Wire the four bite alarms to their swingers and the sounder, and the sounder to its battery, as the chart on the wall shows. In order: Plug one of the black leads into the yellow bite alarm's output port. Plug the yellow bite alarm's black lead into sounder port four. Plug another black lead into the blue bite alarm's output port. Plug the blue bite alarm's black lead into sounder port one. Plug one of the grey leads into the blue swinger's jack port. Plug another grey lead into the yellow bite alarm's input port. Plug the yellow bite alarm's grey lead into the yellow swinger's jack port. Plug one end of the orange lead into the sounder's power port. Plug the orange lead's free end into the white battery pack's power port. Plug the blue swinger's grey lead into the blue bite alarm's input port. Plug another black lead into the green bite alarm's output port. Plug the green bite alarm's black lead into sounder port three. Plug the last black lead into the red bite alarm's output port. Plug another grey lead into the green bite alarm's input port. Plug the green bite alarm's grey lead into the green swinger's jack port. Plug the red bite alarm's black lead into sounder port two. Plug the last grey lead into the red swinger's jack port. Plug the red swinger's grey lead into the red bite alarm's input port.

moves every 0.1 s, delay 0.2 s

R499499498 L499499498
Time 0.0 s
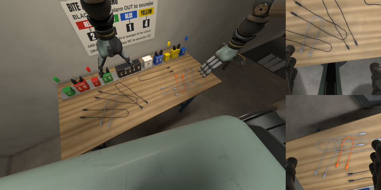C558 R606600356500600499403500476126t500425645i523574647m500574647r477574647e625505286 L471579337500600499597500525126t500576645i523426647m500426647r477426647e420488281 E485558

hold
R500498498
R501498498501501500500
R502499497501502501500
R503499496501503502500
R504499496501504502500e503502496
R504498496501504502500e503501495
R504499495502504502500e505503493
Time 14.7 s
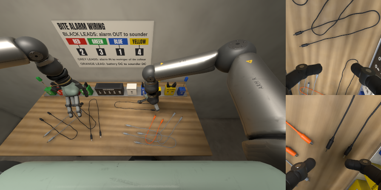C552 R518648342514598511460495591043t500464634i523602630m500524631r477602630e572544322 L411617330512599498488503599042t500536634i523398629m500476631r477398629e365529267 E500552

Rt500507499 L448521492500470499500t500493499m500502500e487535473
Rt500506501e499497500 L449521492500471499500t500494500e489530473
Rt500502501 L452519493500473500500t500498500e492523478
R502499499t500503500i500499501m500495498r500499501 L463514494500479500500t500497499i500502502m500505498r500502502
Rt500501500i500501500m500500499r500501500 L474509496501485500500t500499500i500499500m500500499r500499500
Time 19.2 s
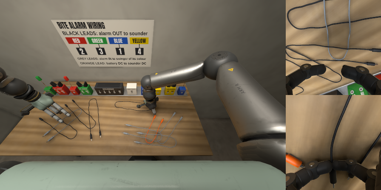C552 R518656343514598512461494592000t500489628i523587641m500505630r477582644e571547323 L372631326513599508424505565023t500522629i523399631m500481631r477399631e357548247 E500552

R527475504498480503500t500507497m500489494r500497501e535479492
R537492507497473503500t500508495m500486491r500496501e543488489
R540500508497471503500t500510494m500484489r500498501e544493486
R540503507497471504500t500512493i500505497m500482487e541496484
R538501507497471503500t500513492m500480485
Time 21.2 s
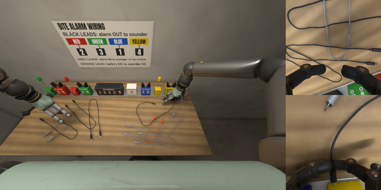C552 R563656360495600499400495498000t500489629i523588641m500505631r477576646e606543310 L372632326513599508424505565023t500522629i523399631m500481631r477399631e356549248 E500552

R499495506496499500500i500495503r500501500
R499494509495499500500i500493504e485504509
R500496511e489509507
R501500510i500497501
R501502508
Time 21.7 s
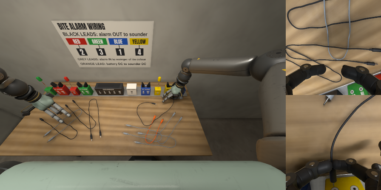C552 R562654363495600493400495498000t500489629i523581644m500505631r477578645e602544313 L372632326513599508424505565023t500522629i523399631m500481631r477399631e357549248 E500552

R501502506i500499500
R501500506501500500500i500498501
R501497507
R500494509502499500500t500510494m500485490
R500493511504499500500t500511493m500483488
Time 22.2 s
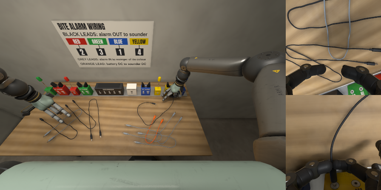C552 R562655367495600493400495498000t500489629i523578645m500505632r477578645e599546315 L372632326513599508424505565023t500522629i523399631m500481631r477399631e357549248 E500552

R500495512506500500500t500513491m500480485
R500495513509501501500t500514490m500478483
R500495513510501501500t500516489m500476481
R500494512509501501500t500517488m500475479
hold
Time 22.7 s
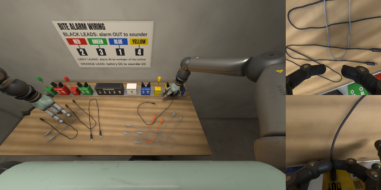C552 R562654370495600503400495497000t500489630i523578645m500506632r477578645e602546314 L372632326513599508424505565023t500522629i523399631m500481631r477399631e357549249 E500552

R500495508502500500500m500474479
R500497501500499500500
R500499498499499500500
hold
R501498498
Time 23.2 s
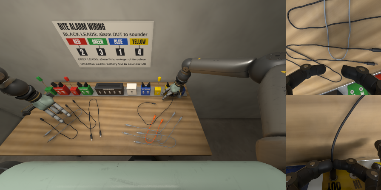C552 R562654369495600504400495497000t500490630i523578645m500506632r477578645e603545312 L372632326513599508424505565023t500522629i523399631m500481631r477399631e357548248 E500552

hold
hold
hold
hold
hold
hold
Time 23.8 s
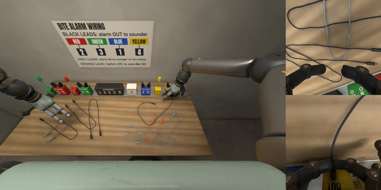C552 R562654369495600504400495496000t500490630i523578645m500506632r477578645e603545312 L372632326513599508424505565023t500522629i523399631m500481631r477399631e356549247 E500552

Rt500516488i500501499m500476480r500501499 L513500501500503500500
Rt500507493i500509495m500487489r500510495 L527501504500507500500
Rt500496498i500517490m500505496r500514492 L543503508500512500500
R501497498t500489499i500518489m500514498r500519489 L555504510501515499500
R501488494t500488500i500513491m500515499r500516489 L560504511501516499500
R503477489500499501500t500491500i500510492r500512491 L561504511501516500500
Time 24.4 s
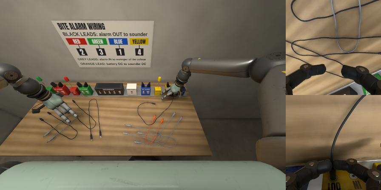C552 R562654369495600504400495496005t500486629i523592637m500510629r477591638e604545312 L389634329515599506436505576023t500522629i523399631m500481631r477399631e358545256 E500552

R511470481501496501500t500496500i500507494m500505501 L562505511501517500500
R523468472501492500500m500501501e530478476 L563505512500517499500
R536476465502488500500e539483466 L564505512500517499500
R545487463502484501500e543493459 L563505511501517499500
R549492462502483501500e544504453 L562505511501517499500
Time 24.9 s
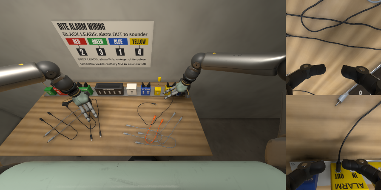C552 R571640357494600506401495485025t500478629i523602629m500520631r477602629e618536300 L423638336516599501463505593023t500522629i523399631m500481631r477399631e369539280 E500552

R548492463503483501500e541509449 L561504512500517499500
R548492464503483501500 L560505512500517499500
R547492464502483501500 L560505512501516499500
R547492464502483501500 L561506512501517499500
R544492466502484501500 L561506512500517500500
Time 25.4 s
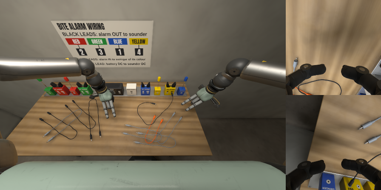C552 R598635338490599508412495453025t500478629i523602629m500520631r477603629e640540270 L457641342517599496494505600023t500522629i523399631m500481631r477399631e390538305 E500552

R534494473502487500500 L560506512500516500500e557501530
R524495481501491500500 L561506512501517499500
R511497490500496500500 L559506512501517499500
L560506513500517499500
L560505512500516499500
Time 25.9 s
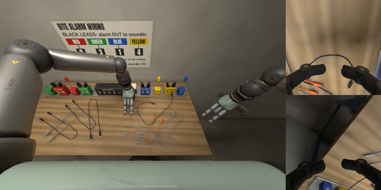C552 R614633325486599508423495436025t500478629i523602629m500520631r477603629e646548250 L490645349515598490527505596023t500522629i523399631m500481631r477399631e422540320 E500552

L556506511501515500500
L545510511501513500500
L529514511501508499500
R499498499 L515518511501504499500
L504518509501502500500
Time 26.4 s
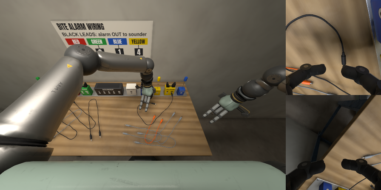C552 R614633325486599508423495436025t500478629i523602629m500520631r477603629e645548250 L517650356512598486550506586023t500522629i523399631m500481631r477399631e454546322 E500552

L500510505
hold
hold
hold
L499499499
